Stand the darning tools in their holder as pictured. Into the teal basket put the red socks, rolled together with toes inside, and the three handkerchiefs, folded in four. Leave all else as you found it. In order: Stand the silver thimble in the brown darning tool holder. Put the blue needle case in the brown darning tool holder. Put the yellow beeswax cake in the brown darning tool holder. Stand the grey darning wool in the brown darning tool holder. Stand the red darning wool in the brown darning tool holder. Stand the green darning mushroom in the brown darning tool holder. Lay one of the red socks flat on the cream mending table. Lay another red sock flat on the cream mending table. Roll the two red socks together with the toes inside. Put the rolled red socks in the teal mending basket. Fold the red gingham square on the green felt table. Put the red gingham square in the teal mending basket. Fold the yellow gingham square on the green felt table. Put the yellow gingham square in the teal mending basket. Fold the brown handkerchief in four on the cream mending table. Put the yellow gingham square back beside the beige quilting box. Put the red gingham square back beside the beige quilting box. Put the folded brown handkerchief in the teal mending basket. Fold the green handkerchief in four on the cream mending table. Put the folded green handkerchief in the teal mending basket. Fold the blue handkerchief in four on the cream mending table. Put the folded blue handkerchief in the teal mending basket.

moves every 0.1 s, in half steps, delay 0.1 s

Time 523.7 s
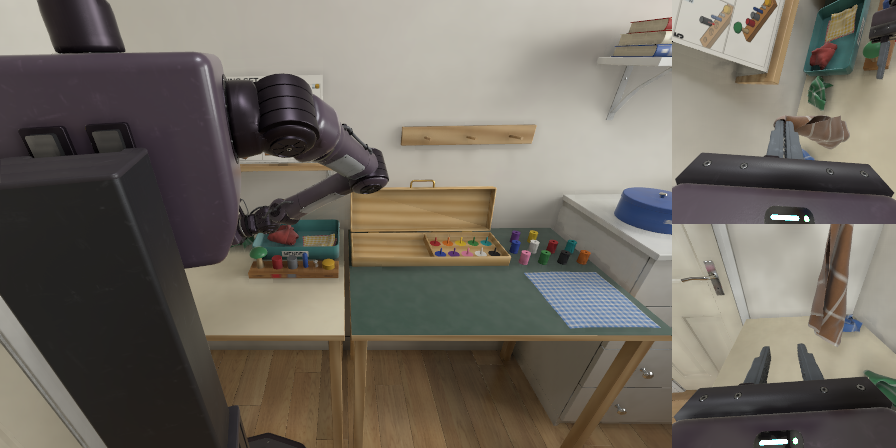C528 R393621458404528501500496600037e518558428 L359570480535560572514572432002e308553365

R464512505497504506500 L514490464500516500500
R468510505497504506497 L512492465500516500500
R474508506499504505500 L512494470500514500500
R480508505498504504500 L509494476500510500500
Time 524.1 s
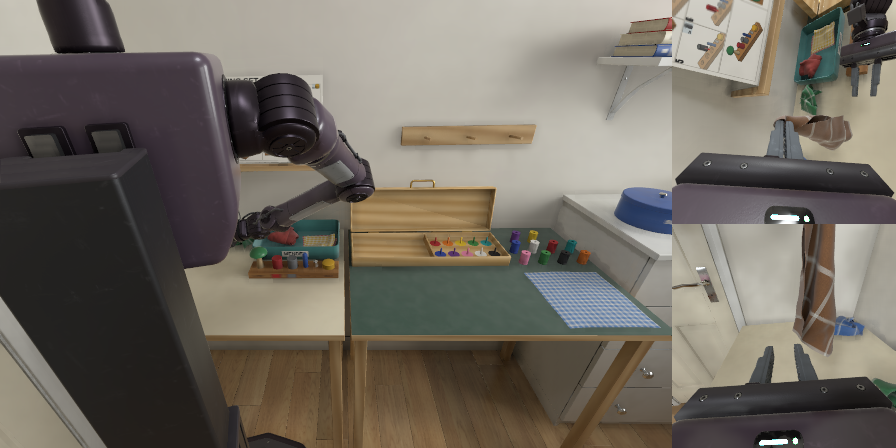C528 R385624460403523503503499600028e510564428 L361568472544560567506572431002e306551360

R485504502499502503500 L508494482500508500500
R491502501 L506496487500506500500
hold
R502500499500502500503
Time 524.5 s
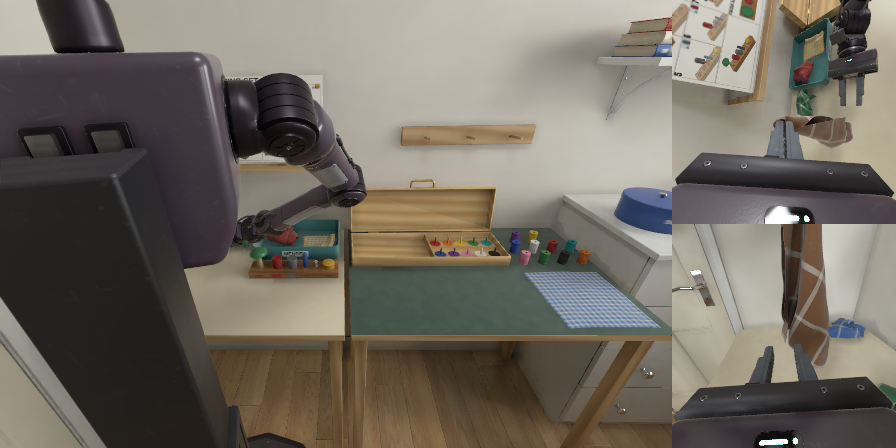C528 R381625461402521504504500600028e506566428 L362568468548560564502572431002e305549358

hold
hold
hold
R502498496500500500495
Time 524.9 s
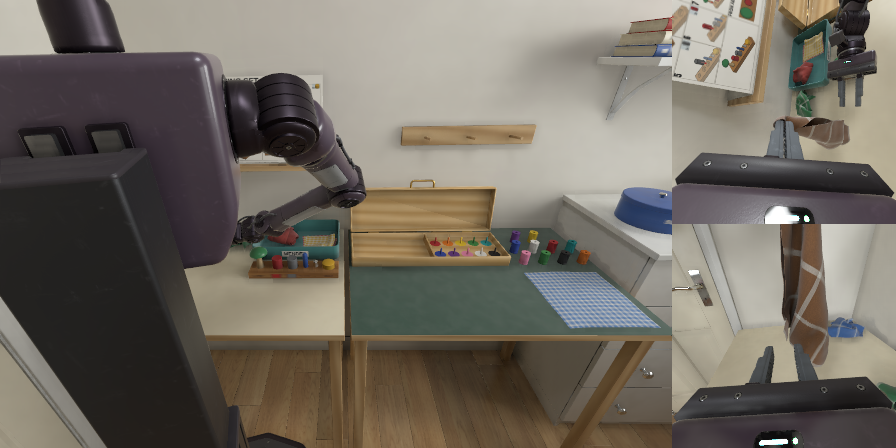C528 R381626461402521505505500600031e506567428 L362568468548560564502572431002e305549358

hold
hold
R502498499500498500505
hold
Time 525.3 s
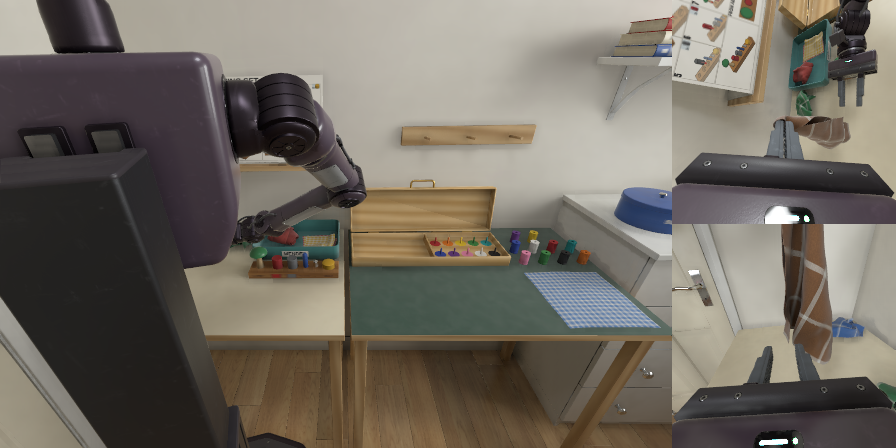C528 R381626461402521505505500600027e507567428 L362568468548560564502572431002e305549358

hold
hold
hold
R503498498 L505498497
